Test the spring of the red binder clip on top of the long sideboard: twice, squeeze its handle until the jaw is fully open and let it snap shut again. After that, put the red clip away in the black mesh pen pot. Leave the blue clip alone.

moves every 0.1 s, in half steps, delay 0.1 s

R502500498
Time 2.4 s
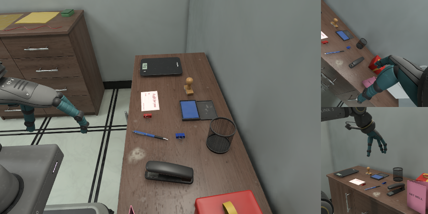C543 R453563309500600500600500504081t513490603i518589604m503590605e352538310

Rt506503501i500503499m500501500
Rt531522501i501508497m500508499
Rt548548489i503521488m500521494
Rt542569472i504526481m500528489
Rt510575460i504523481m500525486
Rt487555467i502512488m500518487
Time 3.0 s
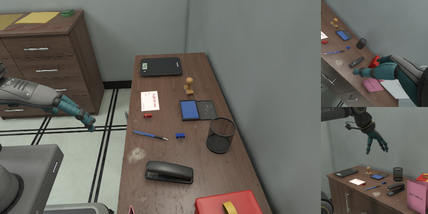C543 R453563309500600500600500504064t561532595i520607594m503610600e352538310

Rt484527484i501505495m500508493
Rt491508497i500499500m500502498
Ri499485509m501490507
Rt500499502i498465510m501470512
Rt502497503i498457502m501454507
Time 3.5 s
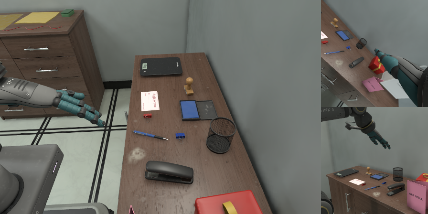C543 R453563309500600500600500504021t552584564i522613589m503623591e352538310

Rt501497502i498467494m500460499
Rt501498502m500475493
Rt501498501
hold
Rm500499499
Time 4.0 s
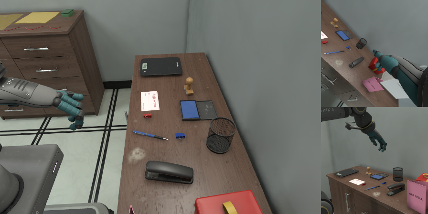C543 R453563309500600500600500504000t553581567i519568589m504572594e352538310

R505506509500500502500
R510514521500500504500
R517528542497500506500
R523542563497500510500
R531556582495498511500
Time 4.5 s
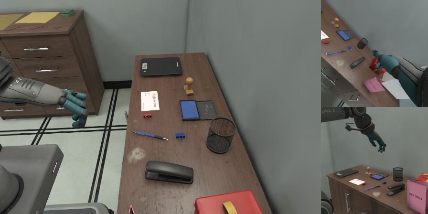C543 R454565312498600499600502504000t554580567i519568588m504571593e353538310

R536564595494498513500
R539570601494498513500
R539570605494500513500
R539572605494500513500
R538572607494498513500
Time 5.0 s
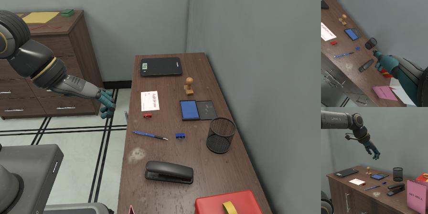C543 R460578330489599495599511505000t554580567i519568588m504571593e363534311

R539572605494498515500
R538572607496498516500
R539572605496500514500
R538572607496500514500
R537570603494498515500
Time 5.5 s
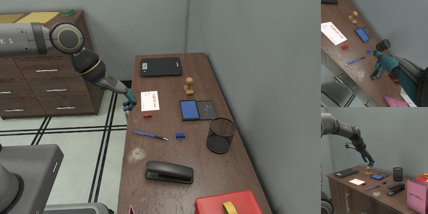C543 R467593352478597490597522504000t554580567i519568588m504571593e386533311

R535570599492498517500
R532570588492498515500
R528570576495500511500
R521574561
R517580546500500502500
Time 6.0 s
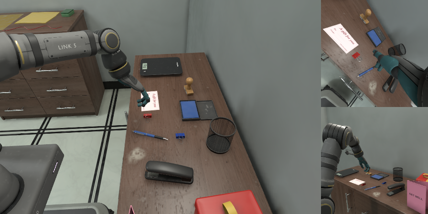C543 R473607372467593485594534504000t554580567i519568588m504571593e412543318

R511578529
R506568515
R504548504
R500526502
hold
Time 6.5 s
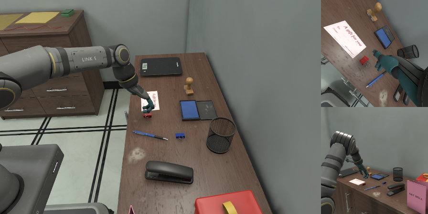C543 R476622379466593484594535503000t554580567i519568588m504571593e419549323

R500502498
hold
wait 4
R500498496
hold
hold
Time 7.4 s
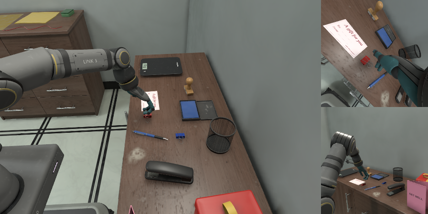C543 R476623379467593485594534504000t554580567i519568588m504571593e419550323

hold
R500500498
R500512498
R500524498
R500534500
R500538500
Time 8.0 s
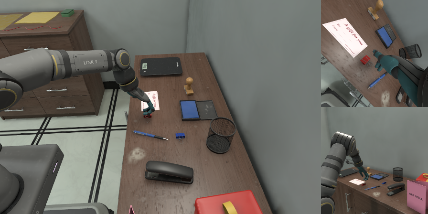C543 R476625379467593485594534504000t554580567i519568588m504571593e420550323

R500536498
R500532498
R500528496
R500524496
R499524494
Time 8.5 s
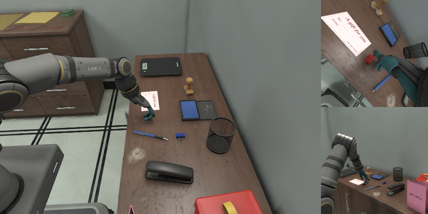C543 R476632379467593485594534504000t554580567i519567588m504571593e421552324

R499524494i501501500
R499522494
R498522496i501502501
R498520496
R498520496i501503502
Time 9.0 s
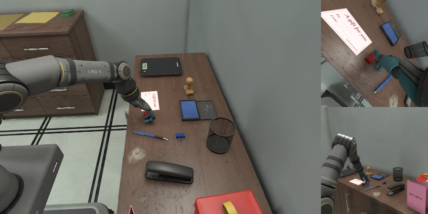C543 R476634378468594485594533504000t554580567i519566587m504571593e422552324

hold
R498516498i501504503
hold
Ri501505503
Ri501506504
hold
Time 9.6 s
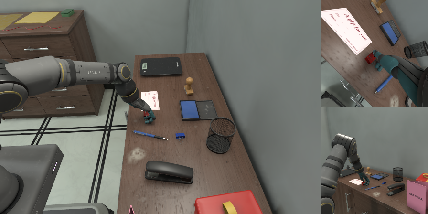C543 R476635378469594486595532504000t554580567i519565587m504571593e421552324

R498502500
R498480502i501507504
R500460504
R500454504i501507503
R500462502
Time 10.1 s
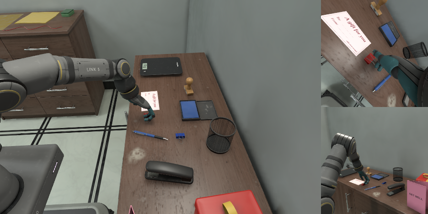C543 R476631379468594485594533504000t554580567i520569590m504571593e421551324

R500476502500498502500i500500499
Ri499496497
hold
R500498498
hold
R500500498i500499500
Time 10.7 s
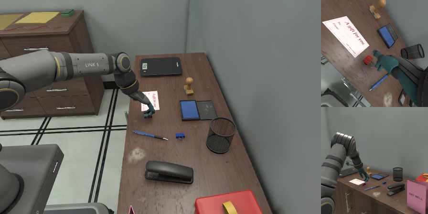C543 R476627379467593485594534504000t554580567i519568588m504571593e420550324

R500508496
R501518492500498500500
R501528492e511508493
R501530494
R500530496500498500500
R500526496
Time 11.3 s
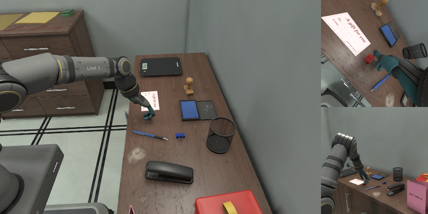C543 R476631378467593484594534505000t554580567i519568588m504571593e421551323

R501526494
R501526494i500502501
R498524496
R498524496
R498522496500500504500i501504502
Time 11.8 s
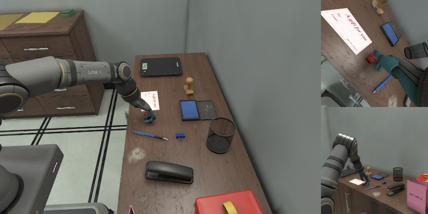C543 R476634377469594484594532506000t554580567i519565587m504571593e422552323

R498522496
Ri501505503
hold
Ri502506504
Ri502507504
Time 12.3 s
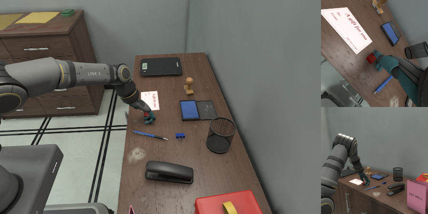C543 R476635377470594485595531506000t554580567i519565587m504571593e422552323

hold
Ri502508504
R498504498
R500480500497500508500i502509504
R500460502i502509504
R500452502i501509503
R504460502494500501500
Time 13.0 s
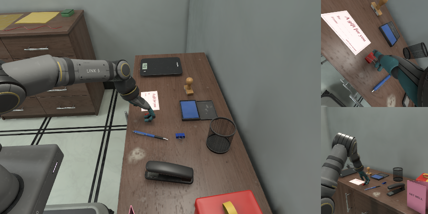C543 R476631378468594485594533506000t554580567i521570590m504571593e421551323

R509470509489498493500i499499499
R514480516482496484500i499494497
R518488520474496479500
R520490522471496475500i499496498
R521490525469494472500
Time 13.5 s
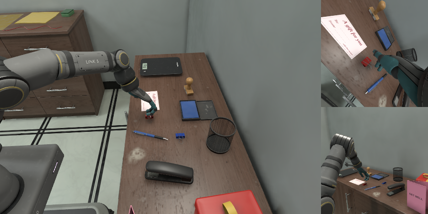C543 R479626380476594474597526504000t554580567i520569588m504571593e420552327

R521488525469494470500
R522490523469494472500
R522490523471494473500
R520492522473494475500
R516492518478496479500
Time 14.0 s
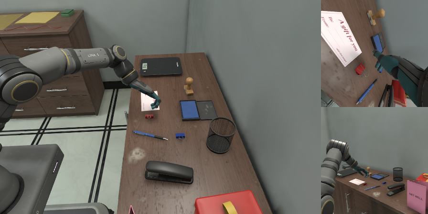C543 R484624384495589454600507504000t554580567i519567588m504571593e419557337

hold
R504496502495498493500
hold
hold
hold
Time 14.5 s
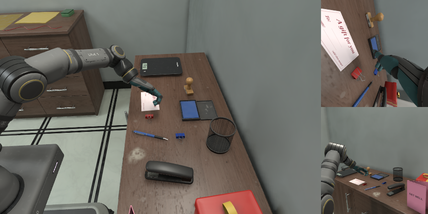C543 R486623386503585447600500506000t554580567i519567588m504571593e419560342

Ri500500501
Rt506493505i500502506m500497499
Rt510470519i498509513m500484494
Rt497444533i495516515m500473484
Rt466427532i495517509m501472475
Rt455437519i496510503m501482477
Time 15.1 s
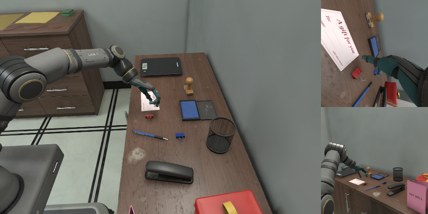C543 R485623386503585447600500506011t560543592i516582604m504549583e419560342

Rt464460505i498504500m500491488
Rt482480498m501498493
Rt489492498m500499497
hold
hold
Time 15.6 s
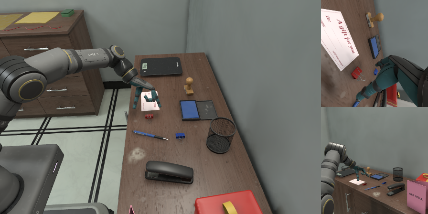C543 R485623386503585447600500506060t515490604i513589604m505537563e419560342

R504514498t499504501i499490501
R506530499t500510501i499485501
R506538499t500515501i500485501
R506538499t500513500i500487500
R504534498t500511500i500494500
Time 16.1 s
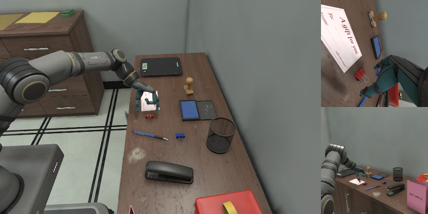C543 R486628386503585447600500506040t513502605i513573605m505536563e419562343

R502528498t500505500i500495500
R502524498t500505500i500498500
R500524498
R500522498t500499500i500499500
R500520498t500504500i500494500m500500499
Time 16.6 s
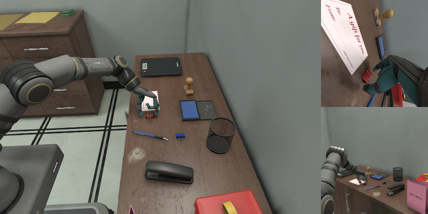C543 R487634386503585447600500506028t513511605i513567605m505536563e420564344

R500514498t500501500i500500501
Rt500502500i500501500
hold
Rt500502500i500495500
Rt500505500i500495500
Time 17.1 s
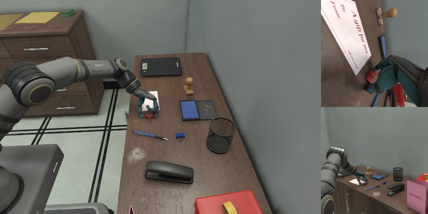C543 R487636386503585447600500506027t513512605i513566605m505536562e421565345

Ri500495500
Rt500505500i500493500
Rt500504500m500500501
Rt500505500i500494500
Rt500501500i500497500
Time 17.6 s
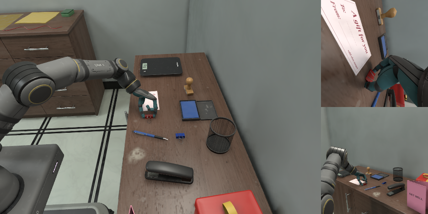C543 R487636386503585447600500506017t512517605i513558606m505536562e421565345

Rt501506499i501492498m500500499
Rt501512497i502486496m500500497
Rt502517496i503482494
Rt501511498i502488497m500500497
Rt501506498i501493498m500500497
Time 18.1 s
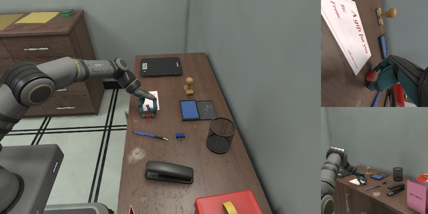C543 R487636386503585447600500506014t513519604i513556605m505536560e421565345

hold
Rm500500497
Rt500508499
hold
Rm500501498
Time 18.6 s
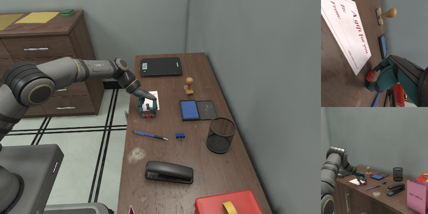C543 R487636386503585447600500506015t513518604i513556605m505536556e421566345

R502490496
R507472495502500500500
R515450490504500498500
R526428485506502497500
R534422480511504495500
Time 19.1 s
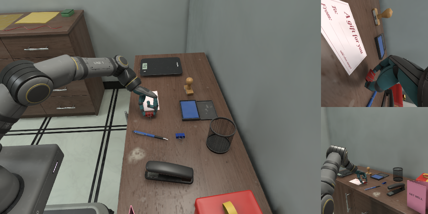C543 R488631385503586448600500506016t512518604i513556605m505537554e421564344

R541428474519506494500e504472464
R546440469527510493500e507470456
R554444464535512490500
R563442459542514487500
R574438452544514487500
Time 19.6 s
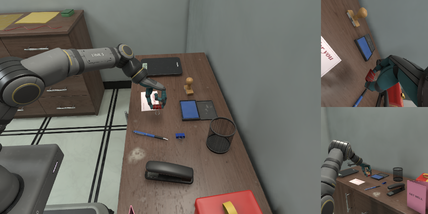C543 R497618381505593463600494499016t512518604i513556605m505537554e421558336

R580436449546514485500
R580440449546514485500
R578446448546516485500
R578454448544516487500
R582460447542514487500
